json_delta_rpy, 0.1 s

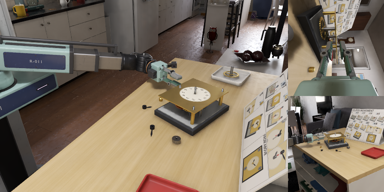R 688 338 79, 91 -42 0, 0 0 100, 20. Base. Camera 996 -444 489, -44 75 -50, 87 50 -1

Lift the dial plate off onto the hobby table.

{"arm": {"position": {"x": 7.2, "y": -3.9, "z": 0.0}}}
